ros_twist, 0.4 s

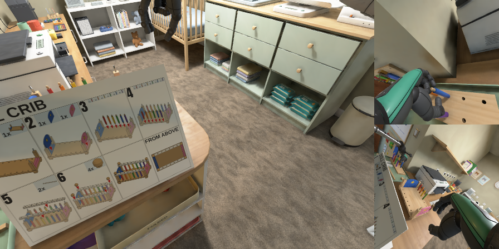R 603 179 324, 5 28 -96, 20 94 29, 34, tips 15 22 124, 24 71 125, 6 71 125, -10 40 66, -21 39 60. L 297 897 88, 0 1 -100, -21 -98 -1, 16, tips 17 -25 106, 17 -69 108, 6 -44 74, -10 -41 66, -22 -39 59. Base. Head 11 34. Camera 169 18 458, 69 16 -71, 19 -98 -4

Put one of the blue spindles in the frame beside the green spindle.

right_twist: {linear: {x: 0.000, y: 0.000, z: 0.000}, angular: {x: 0.00, y: 0.00, z: 0.00}}
right_gripper: {position: 0.034}
right_thumb: {thumb_x: 0.000, thumb_y: 0.000, thumb_z: 0.000}
right_index: {index_x: 0.000, index_y: 0.000, index_z: 0.000}
right_middle: {middle_x: 0.000, middle_y: 0.000, middle_z: 0.000}
right_ring: {ring_x: 0.000, ring_y: 0.000, ring_z: 0.000}
right_little: {little_x: 0.000, little_y: 0.000, little_z: 0.000}
left_twist: {linear: {x: 0.000, y: 0.000, z: 0.000}, angular: {x: 0.00, y: 0.00, z: 0.00}}
left_gripper: {position: 0.009}
left_thumb: {thumb_x: 0.002, thumb_y: -0.014, thumb_z: -0.002}
left_index: {index_x: 0.002, index_y: 0.013, index_z: -0.001}
left_middle: {middle_x: 0.000, middle_y: 0.000, middle_z: 0.000}
left_ring: {ring_x: 0.000, ring_y: 0.000, ring_z: 0.000}
left_little: {little_x: 0.000, little_y: 0.000, little_z: 0.000}
cmd_vel: {linear: {x: 0.000, y: 0.000}, angular: {z: 0.000}}
head: {pan: 0.00, tilt: 0.00}
